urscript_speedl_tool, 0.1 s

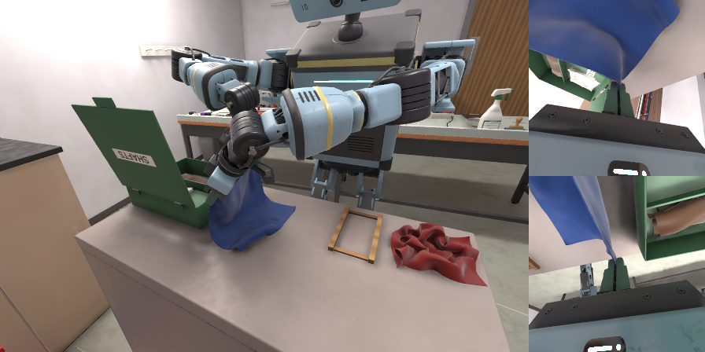R -40 295 691, 11 97 20, -88 0 48, 2. L -142 297 500, -52 81 29, -25 18 -95, 2. Base. Camera 420, -2 44 90, 100 5 0

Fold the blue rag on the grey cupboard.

speedl(in_tool([0.014, -0.029, 0.038, 0.00, 0.00, 0.00]), a=5) # right
rq_move(254) # right
speedl(in_tool([0.044, 0.016, 0.014, 0.00, 0.00, 0.00]), a=5) # left
rq_move(250) # left
set_base([0.000, 0.000, 0.00])
